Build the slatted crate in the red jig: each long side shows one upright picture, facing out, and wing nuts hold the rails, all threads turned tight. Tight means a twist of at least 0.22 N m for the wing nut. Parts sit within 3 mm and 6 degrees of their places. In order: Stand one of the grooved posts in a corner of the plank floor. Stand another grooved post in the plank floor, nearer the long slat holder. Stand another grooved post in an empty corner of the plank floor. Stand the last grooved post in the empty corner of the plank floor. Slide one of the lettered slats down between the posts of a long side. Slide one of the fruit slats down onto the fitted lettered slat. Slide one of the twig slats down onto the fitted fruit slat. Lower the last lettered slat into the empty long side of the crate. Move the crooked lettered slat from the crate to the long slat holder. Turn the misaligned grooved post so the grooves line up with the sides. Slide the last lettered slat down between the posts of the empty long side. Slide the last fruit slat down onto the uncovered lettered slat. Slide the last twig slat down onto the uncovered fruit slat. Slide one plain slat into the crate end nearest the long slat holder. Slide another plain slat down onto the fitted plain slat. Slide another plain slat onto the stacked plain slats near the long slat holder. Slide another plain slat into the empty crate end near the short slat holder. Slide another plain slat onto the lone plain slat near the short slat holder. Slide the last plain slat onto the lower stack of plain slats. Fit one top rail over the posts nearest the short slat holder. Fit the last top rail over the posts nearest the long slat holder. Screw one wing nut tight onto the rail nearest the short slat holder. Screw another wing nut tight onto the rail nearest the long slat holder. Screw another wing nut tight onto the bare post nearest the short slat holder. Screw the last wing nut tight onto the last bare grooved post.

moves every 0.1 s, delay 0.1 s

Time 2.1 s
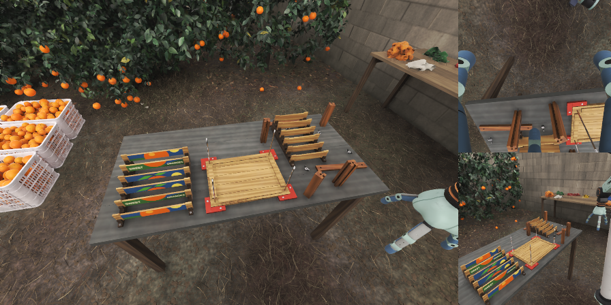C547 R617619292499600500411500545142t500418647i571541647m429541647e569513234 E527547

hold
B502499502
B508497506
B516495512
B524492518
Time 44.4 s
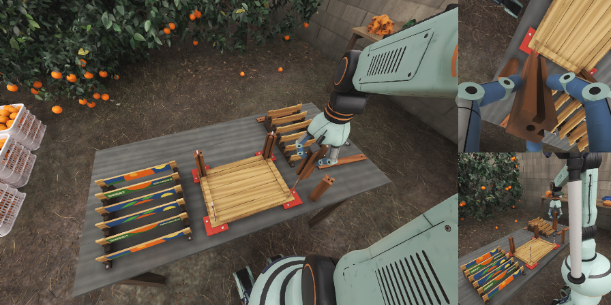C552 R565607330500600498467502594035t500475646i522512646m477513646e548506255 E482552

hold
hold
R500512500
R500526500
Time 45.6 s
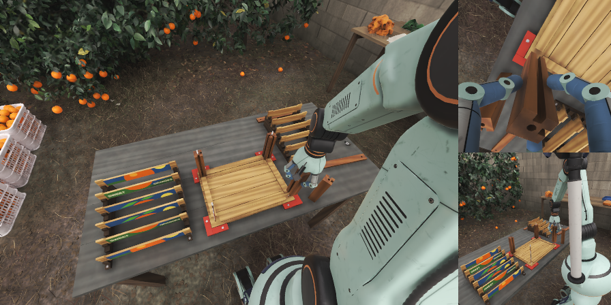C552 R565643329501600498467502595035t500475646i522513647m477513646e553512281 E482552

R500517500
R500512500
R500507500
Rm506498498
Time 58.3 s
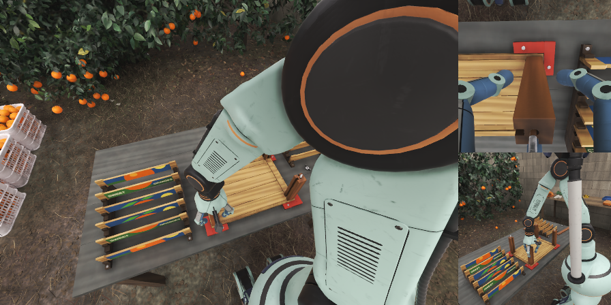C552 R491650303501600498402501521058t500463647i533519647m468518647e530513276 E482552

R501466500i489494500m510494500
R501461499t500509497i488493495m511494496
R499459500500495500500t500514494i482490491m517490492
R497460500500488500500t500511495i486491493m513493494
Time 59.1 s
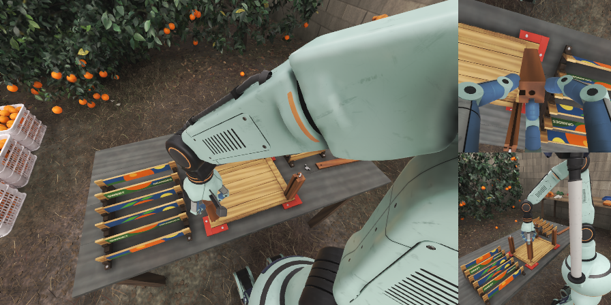C552 R484625302501600500403501478027t500472647i515511644m484507643e539509267 E482552

R444528491502455500500i497493498m502501500
R445531491501455500500t500514495i500493499m501499500
R444531493502454501500t500512496i498494499m499500501
R445531493502454501500t500508497m498501501
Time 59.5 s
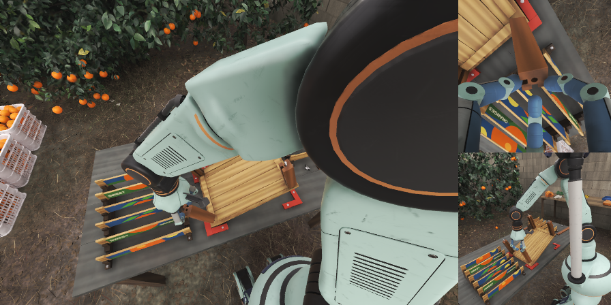C552 R465633299501600502431502427024t500476646i520511646m489507642e525513272 E482552

R447530492502454500500t500493503i503505502m490506505
R450529491502455499500
R453526492502458499500
R468518495502472500500i502503501
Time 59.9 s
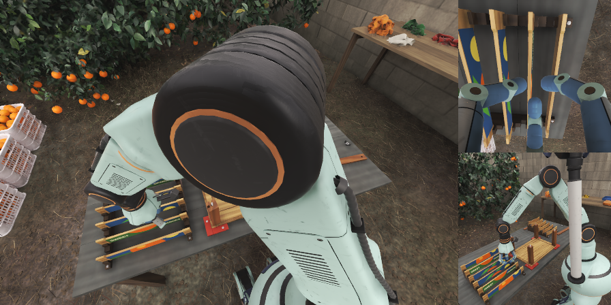C552 R443645295500600505492505400026t500478646i519509645m483510646e505524276 E482552

R488508498501489501500
R499502499
hold
hold
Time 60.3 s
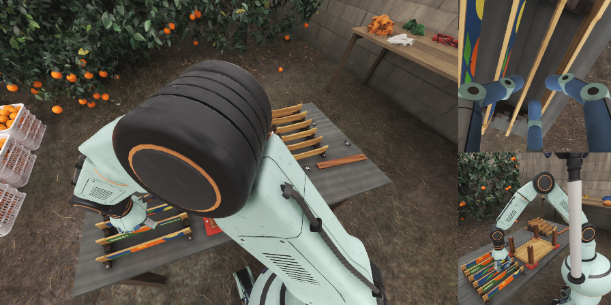C552 R435650294499600506517506402031t500476647i521512646m480512647e498529276 E482552

R499500500
R500498500
R500487500
R500475500
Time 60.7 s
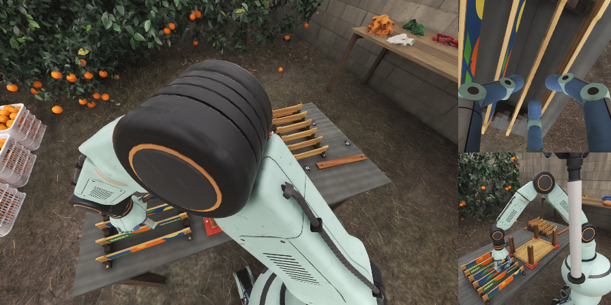C552 R435649294499600506517506402031t500476647i521512646m480512647e499528275 E482552

R501465500
R500465500500499499500
R496487499500496499500
R491515498500493499500
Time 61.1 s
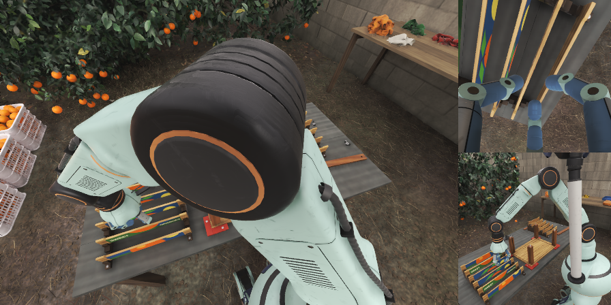C552 R434635294499600506518506402032t500476647i521512646m480512647e504524273 E482552

R488537498500491499500
R489545498501491500500
R493537499501493501500
R497524499
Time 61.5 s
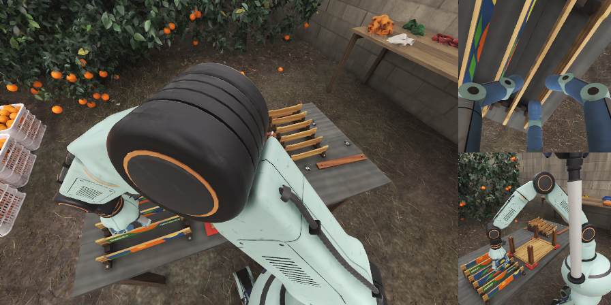C552 R431648293499600506529506404032t500476647i521512646m480512647e496530275 E482552

R499512500500499500500
hold
hold
hold
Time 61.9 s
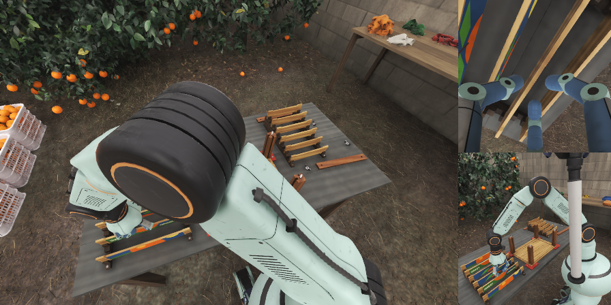C552 R430655293499600506532506405032t500476647i521512646m480512647e493533276 E482552

R501507500t500505500i496498500m505497500
R501515500499500500500
R500518500t500505500
R500517500t500505500i496498500m505497500
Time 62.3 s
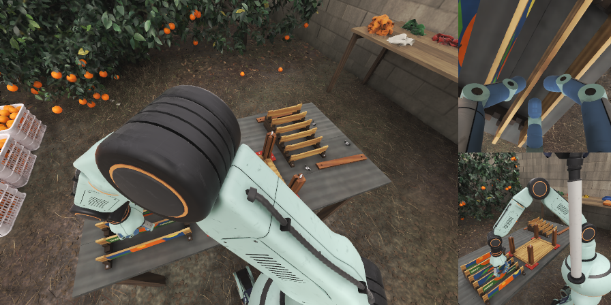C552 R430659293499600505532506405024t500480647i518510646m483510647e491535277 E482552

R500515500t500505500i496498500m505497500
R500513500t500505500i496498500m505497500
R500507500t500505500i496498500m505497500
Rt500505500i496497500m505497500
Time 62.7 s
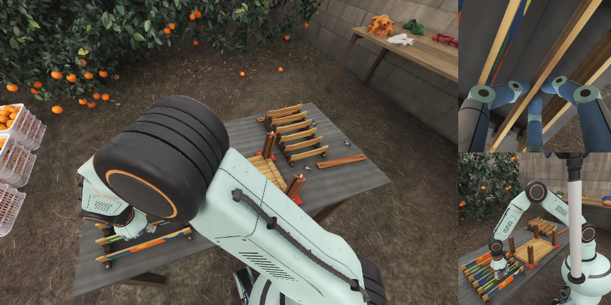C552 R430665293499600505532506405014t500485647i514508646m488507647e488538278 E482552

Rt500500499i496497500m505496499
Rt500499499i496497500m502498499
Ri495497500
Ri495497500
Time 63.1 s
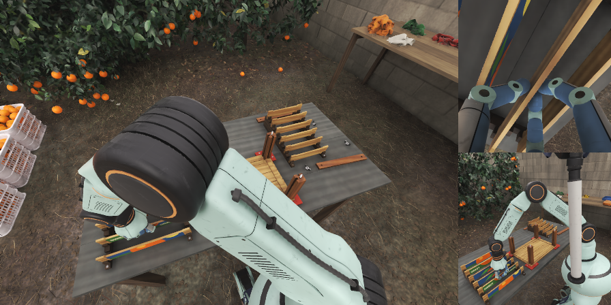C552 R430665293499600505532506405009t500485647i510506647m492506647e488538278 E482552

Ri495497500
Rt500503499i496497498m504497498
R500498500t500508496i491494493m510494494
R500487500500502500500t500513494i486491489m515491490
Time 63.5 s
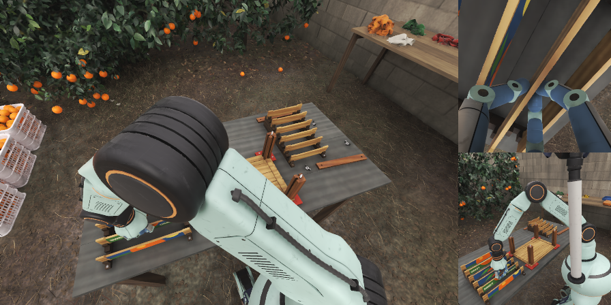C552 R430665293499600505532506405006t500485647i506505648m492505647e488538278 E482552

R500473500500506500500t500514493i485490488m516490489
R500457500499517501500t500513494
R501447500498528501500i486491490
R502440502498536501500
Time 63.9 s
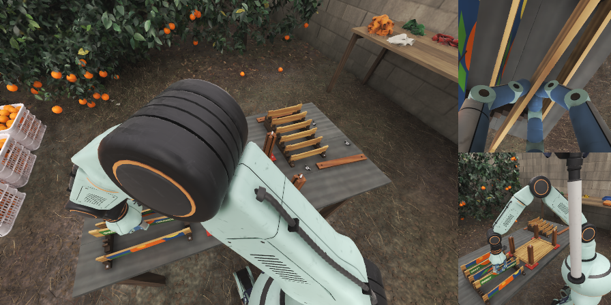C552 R430648293499600505508505400002t500486646i505504646m494504645e496530275 E482552

R505441505498539501500
R514446513497543501500
R524454523497546501500
R535469533497545500500
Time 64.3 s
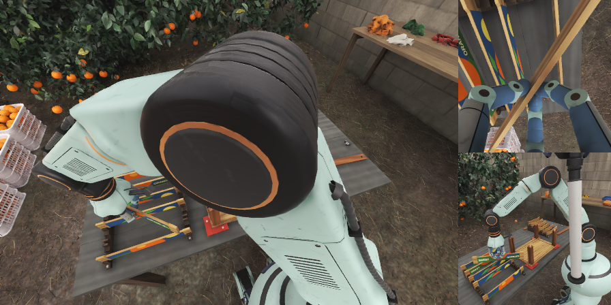C552 R436625299499600502447501415002t500486646i505504646m494504645e509521274 E482552

R542484539498541499500
R544493543498539499500
R545497544498538499500
R546498543499537499500
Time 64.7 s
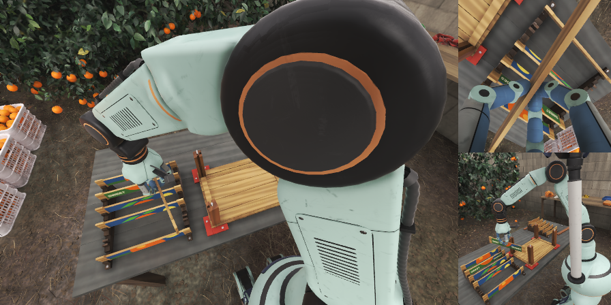C552 R452620314500600499411499454002t500486646i505504646m494504645e518517277 E482552

R545498542499536499500
R546498543499537498500
R546498543499537498500
R546498543499536498500
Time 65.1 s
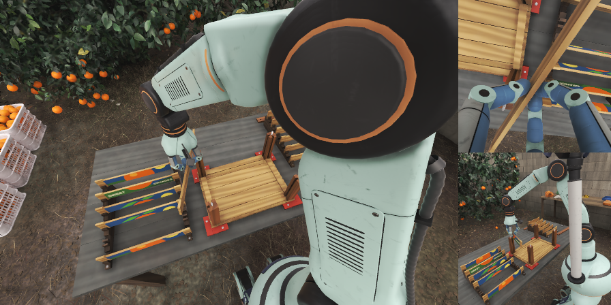C552 R474619335500600497401501515002t500486646i505504646m494504645e528516282 E482552

R546498543499536497500
R544498543500536497500
R545497544500537497500
R545497542500536497500
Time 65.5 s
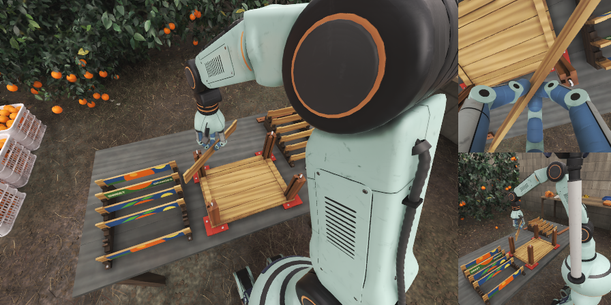C552 R493618354501600494424504565002t500486646i505504646m494504645e532518289 E482552

R544499541499536497500
R535505533500532497500
R525511524500526498500
R513515512500516498500
